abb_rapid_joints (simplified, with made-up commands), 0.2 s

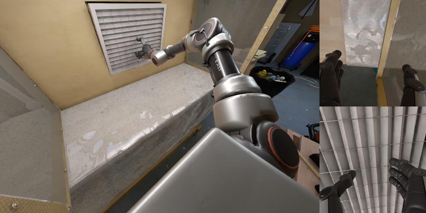R joints -61 141 16 61 -52 -33 13, 871 -484 289, 100 1 7, 7 0 -100, 72, tips 0 -46 145, 23 43 147, 0 43 146, -23 43 146. L joints 120 40 -107 78 -69 98 -55, 581 261 271, 0 0 -100, 0 -100 0, 126, tips 0 76 145, 23 -74 147, 0 -74 147, -23 -74 147. Torso joints 666. Camera 112 -52 519, 55 -46 -70, -64 -77 0
T_ROB_R: MoveAbsJ [-60.7,140.6,16.5,61.2,-52.5,-33.2,12.8], v10, fine, tool0;
T_ROB_R: g_MoveTo 72.1;
T_ROB_R: Set_thumb [0.0,-46.5,144.6];
T_ROB_R: Set_index [23.0,43.3,146.6];
T_ROB_R: Set_middle [0.0,43.4,146.5];
T_ROB_R: Set_ring [-23.0,43.4,146.4];
T_ROB_L: MoveAbsJ [120.2,40.3,-107.3,77.7,-68.5,97.7,-54.5], v10, fine, tool0;
T_ROB_L: g_MoveTo 126.1;
T_ROB_L: Set_thumb [0.0,75.7,144.9];
T_ROB_L: Set_index [23.0,-74.0,146.6];
T_ROB_L: Set_middle [0.0,-74.0,146.6];
T_ROB_L: Set_ring [-23.0,-74.0,146.6];
Set_torso [665.6];

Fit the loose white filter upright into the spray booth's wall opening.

T_ROB_R: MoveAbsJ [-61.9,142.2,17.0,57.1,-55.1,-29.8,16.9], v100, fine, tool0;
T_ROB_R: g_MoveTo 69.2;
T_ROB_R: Set_thumb [0.0,-43.5,145.6];
T_ROB_R: Set_index [23.0,43.0,146.5];
T_ROB_R: Set_middle [0.0,43.2,146.5];
T_ROB_R: Set_ring [-23.0,43.6,146.5];
T_ROB_L: MoveAbsJ [120.1,40.2,-107.3,77.6,-68.5,97.7,-54.6], v10, fine, tool0;
